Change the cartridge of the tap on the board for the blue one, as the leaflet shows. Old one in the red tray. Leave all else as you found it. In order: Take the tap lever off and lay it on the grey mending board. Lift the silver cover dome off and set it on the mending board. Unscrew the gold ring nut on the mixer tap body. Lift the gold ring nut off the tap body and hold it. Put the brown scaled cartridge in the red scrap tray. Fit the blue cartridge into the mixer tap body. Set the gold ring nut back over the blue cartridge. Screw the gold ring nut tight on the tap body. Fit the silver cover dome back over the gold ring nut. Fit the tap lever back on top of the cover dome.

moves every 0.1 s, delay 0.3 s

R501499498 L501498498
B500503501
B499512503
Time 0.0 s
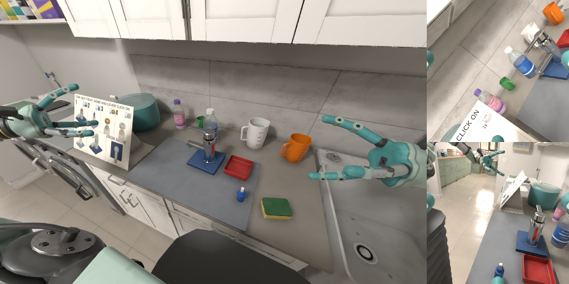C538 R559552304404507529529540587142t500418647i571541647m429541647e618603245 L398553352584507553550527418142t500582647i571459647m429459647e369512263 E524539

L499499499 B497525505
B496538508
B495548511
B494556513
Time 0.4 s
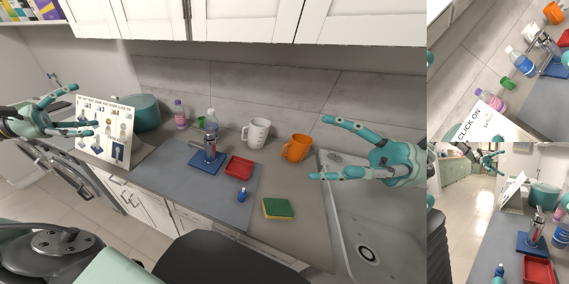C538 R559552304404507529529540587142t500418647i571541647m429541647e617603245 L398552352584507553549528418142t500582647i571459647m429459647e368512264 E524539

B493561513
B493564514
R501499498 B493563514
B494559513
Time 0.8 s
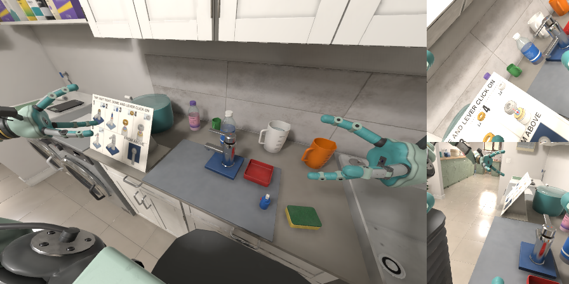C538 R559552304404507528529540587142t500418647i571541647m429541647e621603244 L398553352584507553550527418142t500582647i571459647m429459647e372513263 E524539

B494552511
B495544510
B497533508
B499520505
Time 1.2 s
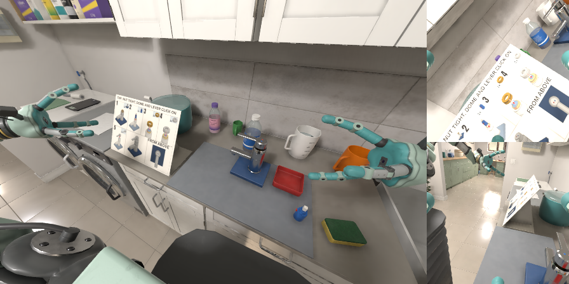C538 R559551304404507529529540587142t500418647i571541647m429541647e621603244 L398553352584507553550527418142t500582647i571459647m429459647e373512263 E524539

hold
hold
hold
hold
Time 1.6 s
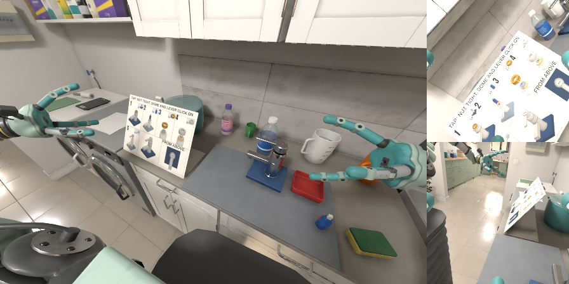C538 R560551304404507529529540587142t500418647i571541647m429541647e620603244 L399553351585507553550527417142t500582647i571459647m429459647e372512262 E524539

hold
hold
hold
hold
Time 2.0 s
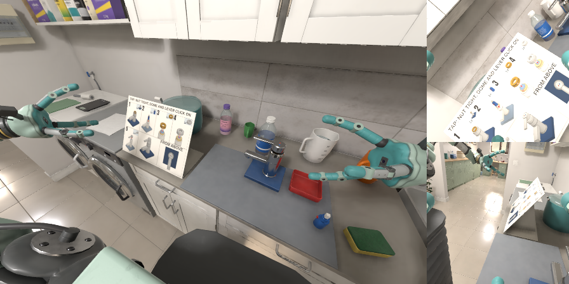C538 R559552304404507529529540587142t500418647i571541647m429541647e617603245 L398552352584507553550527418142t500582647i571459647m429459647e368512263 E524539

hold
hold
hold
hold
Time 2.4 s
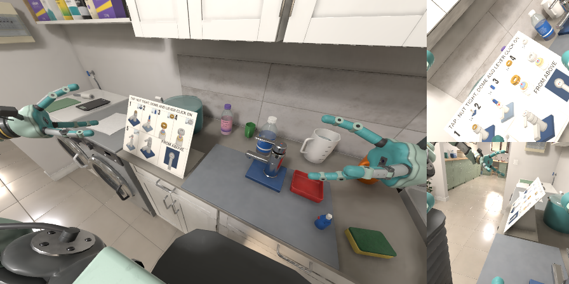C538 R559551304404507529529540587142t500418647i571541647m429541647e618603245 L398553352584507553550527418142t500582647i571459647m429459647e369512263 E524539

E499500
E486502
E460506
E429511
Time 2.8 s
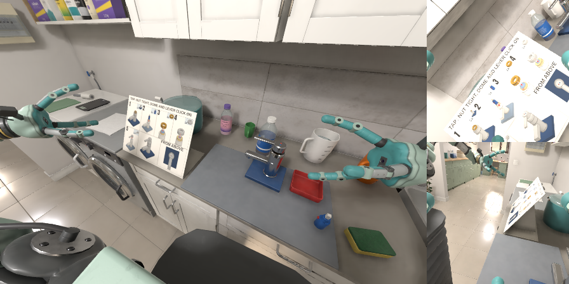C538 R559552304404507529529540587142t500418647i571541647m429541647e618603245 L398553352584507553550527418142t500582647i571459647m429459647e369512263 E524539

E410513
E413513
E438509
hold
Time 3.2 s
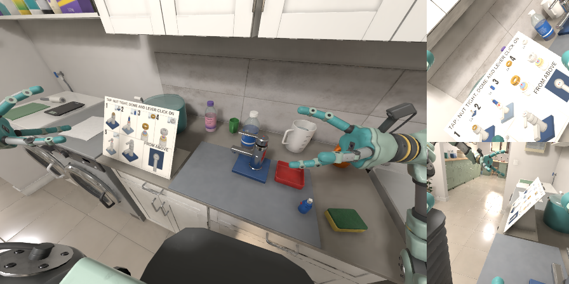C540 R546551313401507513514540591142t500418647i571541647m429541647e614603265 L380552334575507566562527427142t500582647i571459647m429459647e365512242 E514540

hold
hold
hold
hold
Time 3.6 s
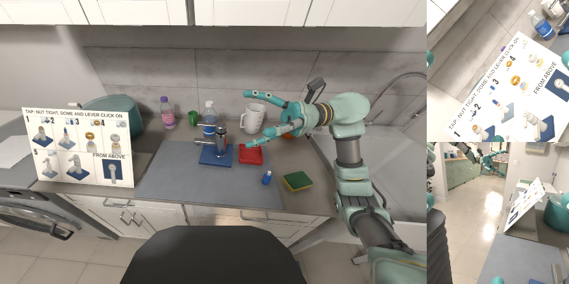C542 R523550324401507487491540591142t500418647i571541647m429541647e601602294 L357551301555507583579527445142t500582647i571459647m429459647e366511209 E500542

hold
R500505497501499494500t500503500i497498500m503498500 L507502500502503503500t500497500i497502500m503502500
R498512494502499486500t500512500i490494500m510494500 L513508501504506506500t500488500i490506500m510506500
R497521493504498474500i490494500m510494500 L523516502507512510500t500488500i490506500m510506500
R498527493506499465500t500510499i491495499m509495499 L531522504510516513500t500490500i491505500m509505500
R504528498507501459500t500506500i491495500m509495500 L537526505514520515500t500494500i490505500m510505500
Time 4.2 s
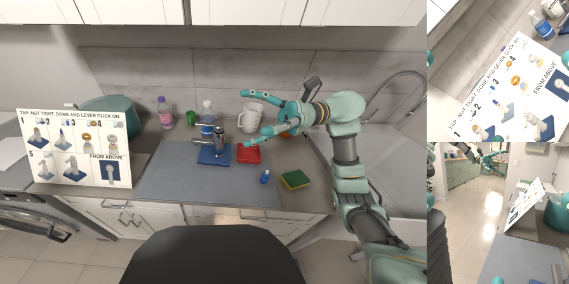C542 R522550324401508486490540591142t500419647i570540647m430540647e600602295 L356551300555507583579528445142t500581647i570460647m430460647e366511208 E499542

R511526504507505456500t500505500i490495500m510495500 L540526506516522516500t500495500i490505500m510505500
R519520511507509456500t500505500i490494500m510494500 L542524506518522516500t500495500i491506500m509506500
R525515517508512457500t500507500i490494500m510494500 L544521506519522516500t500494500i491506500m509506500
R530509522509516459500t500508500i490494500m510494500e508431510 L544518506520521515500t500493500i490506500m510506500
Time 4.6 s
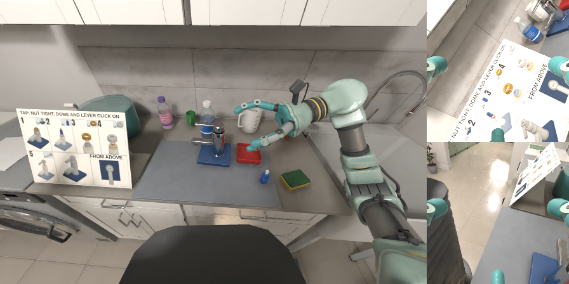C542 R521557322407532485498538593119t500432647i558533647m442533647e606590298 L362556301563507577569539439120t500568647i559466647m441466647e363517209 E499542

R534504525509518460500t500508500i490494500m510494500e503434509 L545515506520521515500t500492500i490506500m510506500
R538500527510522462500t500508500i491495500m509495500e501438505 L545512506521521514500t500491500i490506500m510506500
R540498527510524464500t500509500i496498500m504497500e500439502 L545510506522521514500t500491500i490506500m510506500
R541496526511526467500t500509500i497498500m503498500 L545507506523521514500t500492500i495502500m505502500
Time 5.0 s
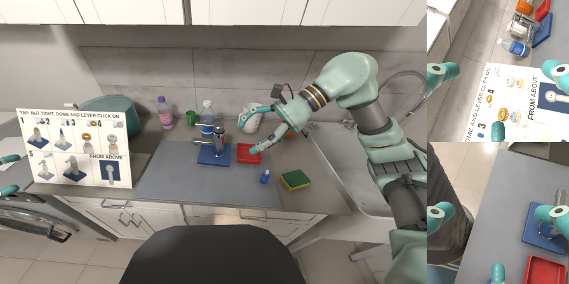C542 R528566327434575498524524594092t500441647i544526647m456526647e612568301 L377565303580506560544563436093t500560647i545474647m455474647e358527213 E499542

R541495524511526469500i499499500m501500500 L545505505524521513500t500489500i496502500m504502500
R537495519511524475500t500507499i488493497m512493497 L545502505524521513500t500489500
R530495514509520480500t500503500i499500500m501500500 L545501505525521512500t500493499i488507497m512507497
R519496508506513488500t500509499i492495498m508495498 L545499506526521512500i499501500m501501500
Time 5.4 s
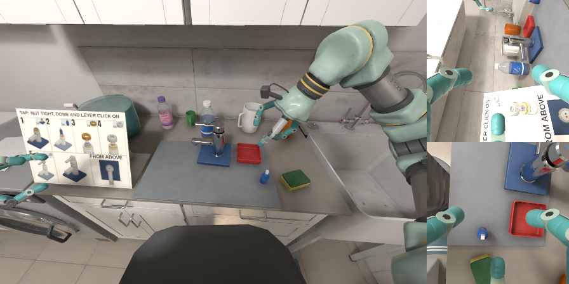C542 R540567336469593517551501586073t500452647i537521647m463521647e613550302 L391569304590506542520581445069t500548647i534480647m466480647e355534218 E499542

Rt500501500i505503501m495503501 L546498506527521511500t500498500
L545497506528521511500
R502499500 L545495506528522510500
L545494507529522510500
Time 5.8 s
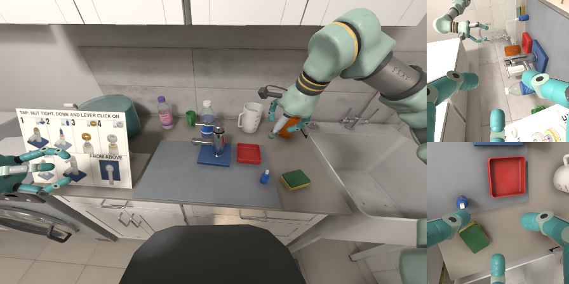C542 R551566341497595530566479572060t500459646i531518646m469518646e612538301 L404570305597510523499594466052t500538646i527484646m473484646e353541225 E499542

L545493507530522510500
L546492508531523509500
L545491509531523509500
L545491510532524508500
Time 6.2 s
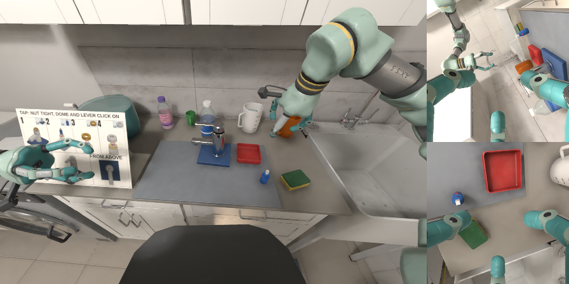C542 R551566342500595531568477570066t500459646i535520647m465520647e612537301 L418569307599516505484599497057t500537647i532482647m468482647e352550235 E499542

L545490511533524508500e516522565
L545490512534526508500
L545489513535526508500
L545490515535527508500
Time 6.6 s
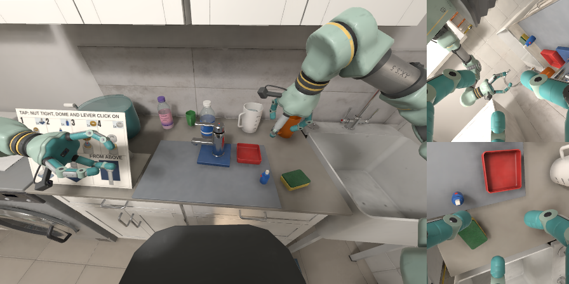C542 R551566342500595531568477570066t500459646i536520647m464521647e612537301 L431568309596526487479592533057t500537647i532482647m468482647e353559250 E499542

L545490517536528507500
L544490519537529507500
L544490521537530507500
L543491524538531507500
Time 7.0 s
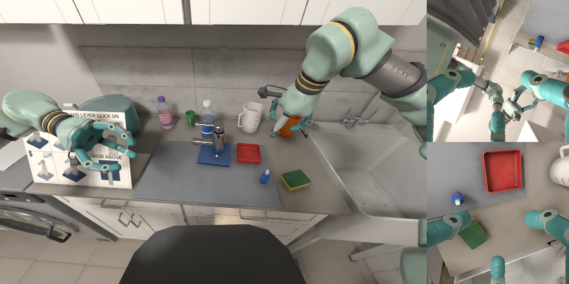C542 R551566342500595531568477570066t500459646i536520647m464521647e612537300 L444565313588541474487572568057t500537647i532482647m468482647e360564269 E499542

L543493526538533508500
L542494528539534508500
L541495531539535509500
L541496533539535509500
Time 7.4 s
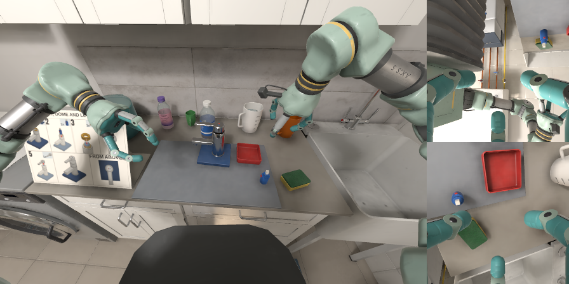C542 R551566342500595531568477570066t500459646i536521647m464521647e612537300 L457563319575558468508540591057t500537647i532482647m468482647e372561290 E499542

L540498535539536510500
L540500537540537510500
L539502539540538511500
L538504540540539512500
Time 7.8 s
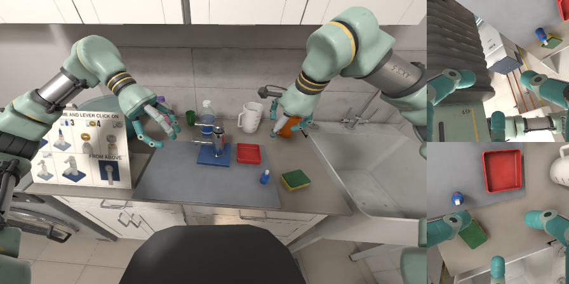C542 R551566342500595531568477570066t500459646i536520647m464521647e612537300 L469563328558576471541504591057t500537647i532482647m468482647e387550305 E499542

L538505541539539514500
L538507540539539515500
L539507540539539516500
L539508538538538517500
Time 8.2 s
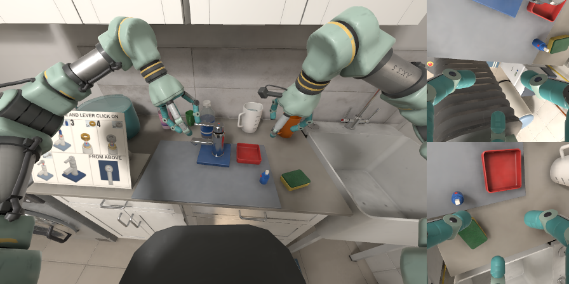C542 R551566341500595531568477570066t500459646i536521647m464521647e612537300 L480564340540591486573478564057t500537647i532482647m468482647e402538313 E499542

L537508535537537518500
L532507529531531516500
L524505521524524513500
L515503512515515508500
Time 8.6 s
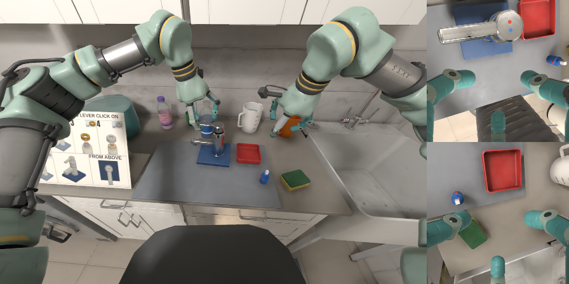C542 R551566341500595531568477570066t500459646i536520647m464521647e611537300 L492567354524596511595474519057t500537647i532482647m468482647e417529317 E499542

hold
hold
hold
L499499499
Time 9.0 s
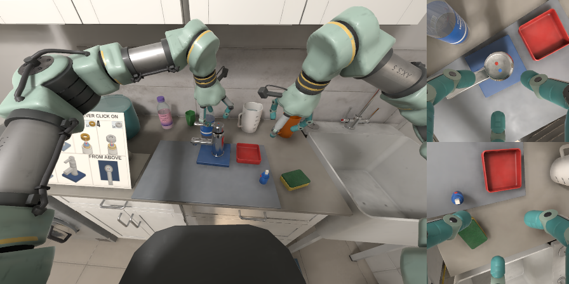C542 R551566341500595531568477570066t500459646i536521647m464521647e611537300 L500569362516593533598489485057t500537647i532482647m468482647e426525318 E499542

hold
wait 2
R499498498 L498498498
R498498497
hold
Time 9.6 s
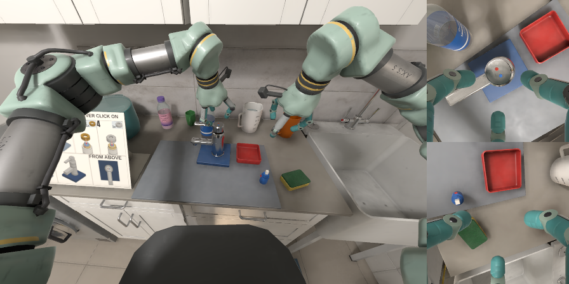C542 R551566341500595531568477570066t500459646i536521647m464521647e611537300 L501569363516592535598490482057t500537647i532482647m468482647e426525318 E499542

L498498498
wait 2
L500502502494499503500
L502507506488499505500
R499498499 L505512510482499508500
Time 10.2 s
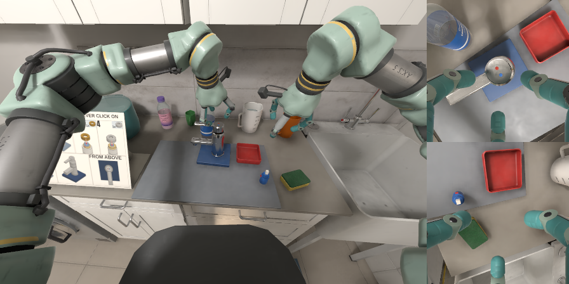C542 R551565341500595531568477570066t500459646i536521647m464521647e611537300 L501569363516592535598490482057t500537647i532482647m468482647e426525318 E499542

L507515512479499509500
L508517512478499510500
L507519511479499509500
L505521507484499507500
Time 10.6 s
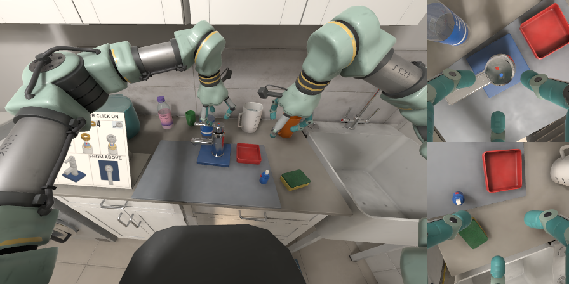C542 R551565341500595531568477570066t500459646i536521647m464521647e611537300 L501571364512596526598493483057t500537647i532482647m468482647e431525319 E499542

L502523504490499504500t500495500i496502500m504502500
L500523501i495503500m505503500
L499522500t500495500i495503500m505503500
L499515499t500495500i495503500m505503500
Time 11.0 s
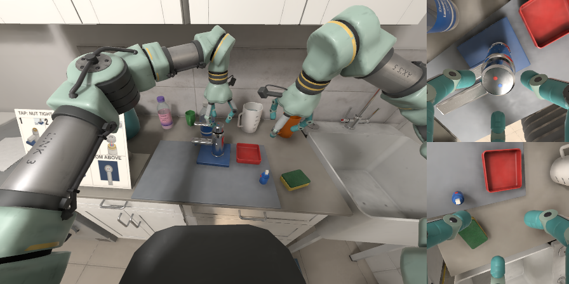C542 R551565341500595531568477570066t500459646i536521647m464521647e611537300 L503577367501600504599499485057t500537647i532482647m468482647e448525319 E499542

Lt500495500i495503500m505503500
L499502498t500495500i495503500m505503500
Lt500494498i491505497m508505497
Lt500482492i476514487m524514487
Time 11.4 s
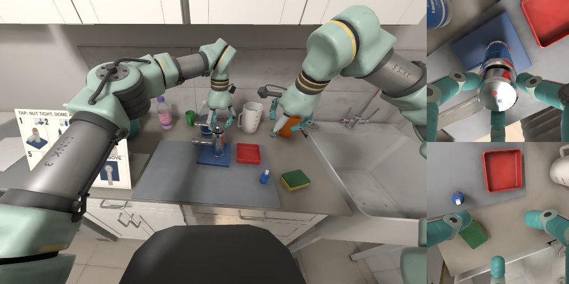C542 R551565341500595531568477570066t500459646i536521647m464521647e611537300 L504584368500600500599500486045t500530647i527485647m474485647e451530320 E499542

Lt500471484i464521474m536521475
Lt500468482i461523471m538522472
Lt500469483i462522472
hold
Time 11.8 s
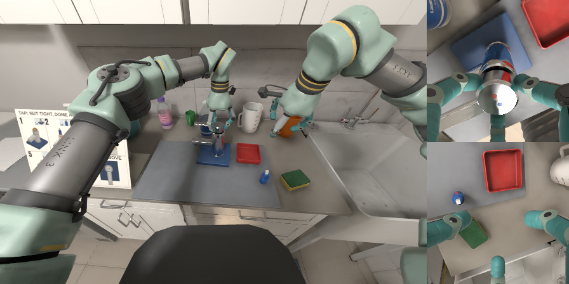C542 R551565341500595531568477570066t500459646i536521647m464521647e611537300 L504585368500600500599500486040t500528647i525486647m476486647e451530321 E499542

hold
L498496498
R498499499 L498494498
L498491498
L498488498
R498498498 L499481498
L497475497
L490479495502500499500
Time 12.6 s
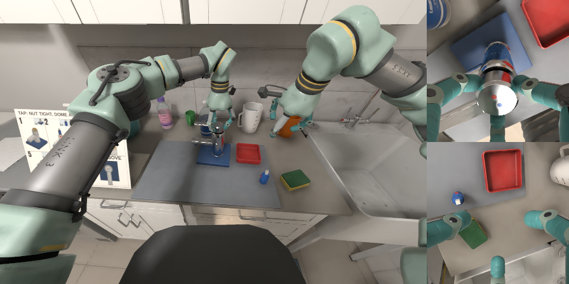C542 R551565341500595531568477570066t500459646i536521647m464521647e611537300 L504585368499600500599500486038t500527646i524486646m477486646e451530320 E499542

L479484494505500499500
L462498492509500498500
R497499500 L447512488513500497500e420513500
R491500502 L437524485515500496500
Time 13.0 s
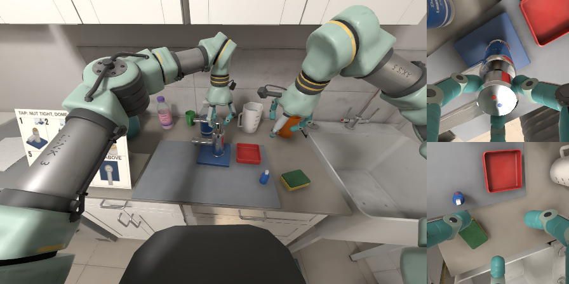C542 R551565341500595531568477570066t500459646i536521647m464521647e611537300 L503579368500600501599500486038t500527646i524485646m476487646e451526320 E499542

R482502506501500501500 L434530483516500495500
R468506512501500502500 L434533484514500495500
R456509518501500503500 L436536484511500497500t500470484i463524472
R445512523501499504500e456515533 L439541486504500499500
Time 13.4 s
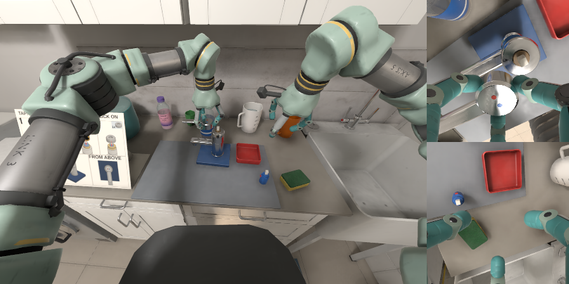C542 R550566341500595531568477570066t500459646i536521647m464521647e610537300 L490581366502599512599500486038t500527646i524485646m476487646e430528319 E499542

R439513526502499505500e450516534 L442545487497500501500
R435514528502499506500e449513531 L449547490489500503500
R435514528502499506500 L457548492483500504500
R437514527502499505500 L467549494481500505500
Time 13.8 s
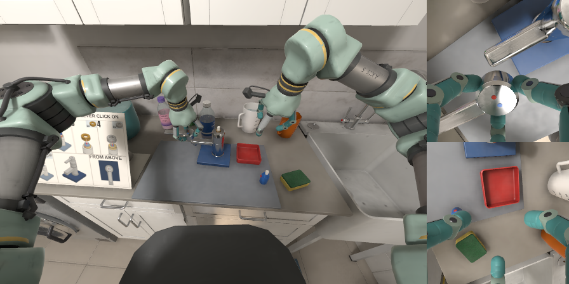C542 R540568346497595532568478570066t500459646i536521647m464521647e603539307 L471592362506597525599497486038t500527646i524485646m476487646e405537314 E499542

R441513525502499505500 L474549495482500505500
R452510520502499504500 L484547496487500504500
R464508515 L491542497492500502500
R478504508502500502500 L497533497
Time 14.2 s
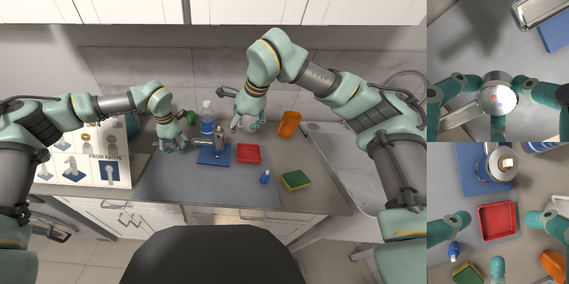C542 R520573355492594533568481570066t500459646i536521647m464521647e588542316 L457607360503599511599499486038t500527646i524485646m476487646e398544312 E499542

L499524498t500477489i470520481m531516482
L501513498t500492497i489507496m511506496
Lt500501500i500499500m499500500
Lt500502500i501499500m498499500
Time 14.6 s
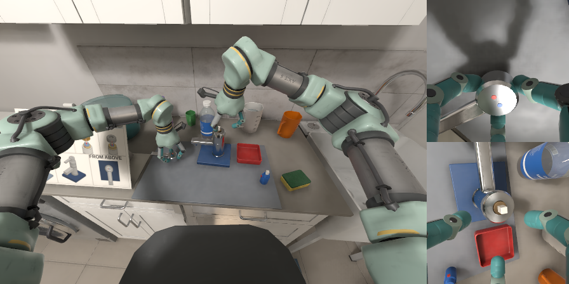C542 R507576361489593534569482571066t500459646i536521647m464521647e577544320 L453621358500600499599500486038t500527646i524485646m477487646e400551313 E499542

L501499499t500503500i502499500m498499500
Lt500503500i503498500m497499500
Lt500507501i506497500m494496500
Lm495497500
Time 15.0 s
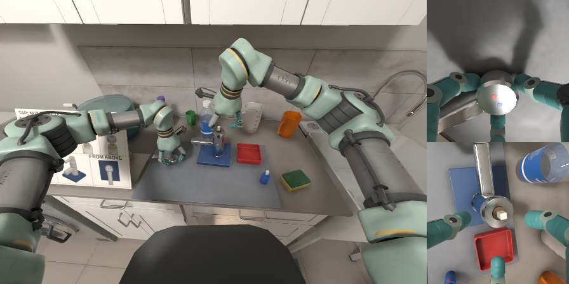C542 R506576362488593535569482570066t500459646i536521647m464521647e576544321 L452624358500600499599500486043t500529646i526484647m474485647e400553313 E499542

Lt500504500
hold
hold
hold
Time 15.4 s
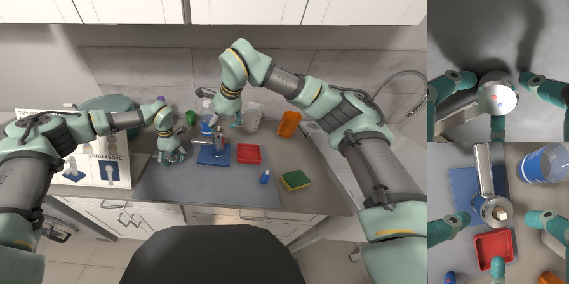C542 R506576362488593535569482570066t500459646i536521647m464521647e576544321 L452624358500600499599500486055t500536647i531482647m469482647e400553313 E499542

hold
hold
R501498499 L501498499
R502498499
L502498499
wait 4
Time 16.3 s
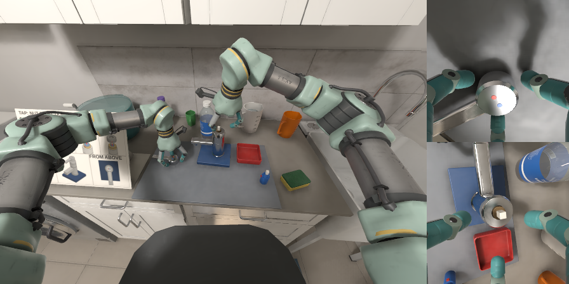C542 R506576362488593535569482570066t500459646i536521647m464521647e576544321 L453624359500600499599500486058t500537646i532481647m468482647e400553313 E499542

R499503502495500499500 L500489499
R498508506489500497500 L500479499501501500500
R496513511483500494500 L498466497502507500500
R495516513479500492500 L496457495505515500500t500501500m499500500
R495519514478500492500 L492452492508530502500
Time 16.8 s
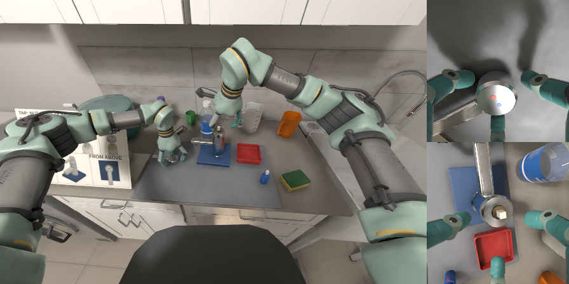C542 R506576362488593534569483571066t500459646i536521647m464521647e576544321 L453623359500600499599500486058t500537646i532481647m468482647e400553313 E499542

R495521513479500492500 L488449489512543503500
R496522509484500494500 L485448486515553506500
R498523506489500496500t500504500i496498500m504498500 L484448485516558508500
R500522502e485515503 L484449484516559511500
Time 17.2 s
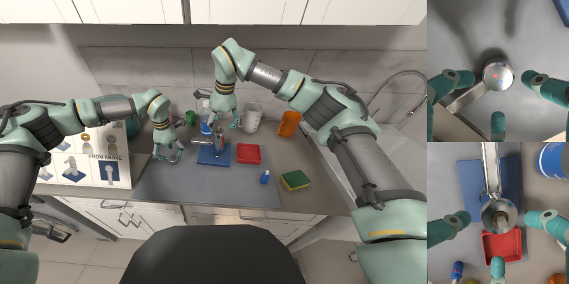C542 R505582366496599513568494573066t500459646i536521647m464521647e567542322 L451611358500600505595502469059t500538646i532481647m468482647e398546311 E499542

R501521500t500504500i496498500m504497500 L485452485516557513500
R501514499t500504500i496497500m504497500 L488459487513548513500
R501508499t500504500i496497500m504497500 L491469490510537511500
Rt500504500i496497500m504498500 L495480494506523508500
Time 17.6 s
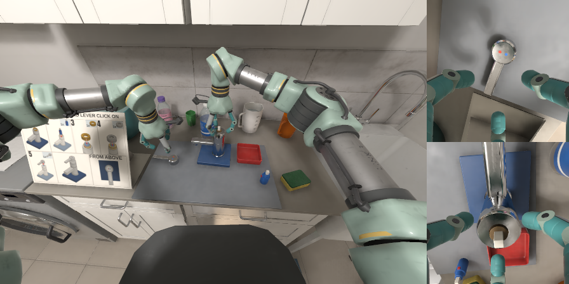C542 R505589368500600500568500574060t500462646i533519647m467519647e559542324 L447596354500598522561518423059t500538646i532481647m468482647e389534304 E499542

Rt500504500i500501500m505498500
Rt500501500i498499499m502499499
Rt500512496i483490493m517491493
Rt500524490i468481483m531482483
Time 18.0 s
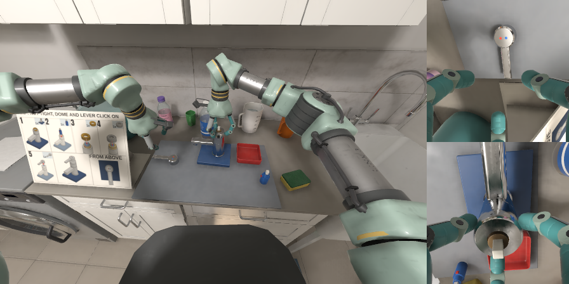C542 R504592368500600500568500574052t500466646i530517647m471517647e558545324 L443587352500594533525532408059t500538646i532481647m468482647e383527297 E499542

Rt500532484i460477474m540478474
Rt500531485i461478475
Rm539479475
hold
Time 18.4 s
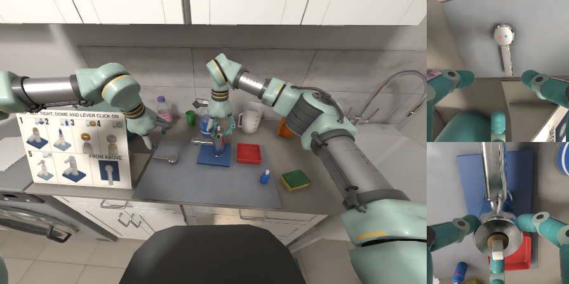C542 R504592368500600500568500574048t500468646i528516646m472515646e558545324 L443586352500594533522532408059t500538646i532481647m468482647e383526296 E499542

R501496499i461479476
R501494499
R501491499
R501488498
R501484498
R501479498
R501471499
R502466497
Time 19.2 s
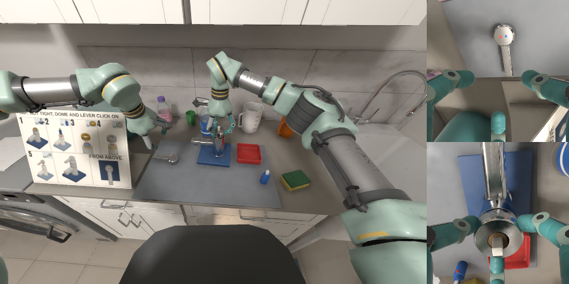C542 R504590368500600500568500574047t500469645i528516646m472515646e558544324 L443586352500594533522532408059t500538646i532481647m468482647e383526296 E499542

R504467490502500501500
R507473480504500502500
R512490467507500503500e536509498
R516505456510500504500
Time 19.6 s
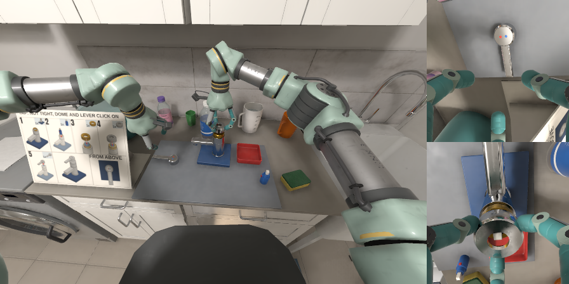C542 R504583368500600500568500574047t500469645i528516646m472515646e557539323 L443586352500594533522532408059t500538646i532481647m468482647e383526296 E499542

R519520446512500505500
R521527439514500505500
R522532435513500505500 L506498500
R522535434511500504500e542543488 L514496501500501499500e505500506
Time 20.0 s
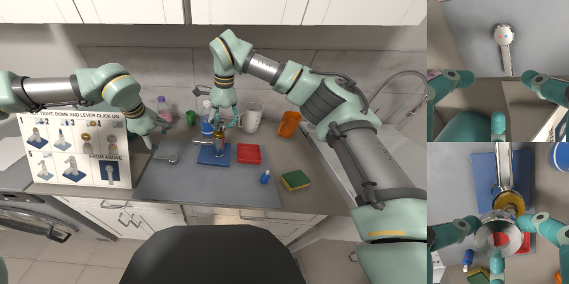C542 R507578361498600506568497574047t500469645i528516646m472515646e566538322 L443586352500594533522532408059t500538646i532481647m468482647e383526296 E499542

R521539436 L528494504501501498500e518502517
R520543440500500501500 L543491507501502497500e529499524
R517547447493500498500 L556489509501502496500
R515550454485500495500 L564488511500502495500
